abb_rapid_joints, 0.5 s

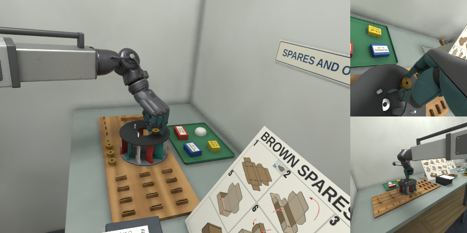R joints -6 86 155 -34 -71 69, 751 -16 962, -1 0 -100, 55 -83 0, 9, tips 14 26 122, 15 68 123, 7 33 70, -7 29 64, -17 31 57. Torso joints 705. Base. Camera 439 -605 1335, 49 76 -43, 86 -50 9
MoveAbsJ [-6.1,86.2,155.1,-34.4,-71.3,69.5], vmax, fine, tool0;
g_MoveTo 9.2;
Set_thumb [13.7,25.9,121.6];
Set_index [15.3,67.6,122.7];
Set_middle [6.9,32.6,69.8];
Set_ring [-7.4,29.0,64.4];
Set_little [-17.1,30.8,56.9];
Set_torso [705.2];
Set_base [0.0,0.0,0.0];

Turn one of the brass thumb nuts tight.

MoveAbsJ [4.5,85.8,117.5,9.4,-49.9,-15.7], vmax, fine, tool0;
g_MoveTo 7.3;
Set_thumb [14.8,29.8,121.5];
Set_index [14.8,66.9,122.7];
Set_middle [5.9,36.6,86.8];
Set_ring [-8.4,31.0,78.4];
Set_little [-18.1,32.8,70.9];
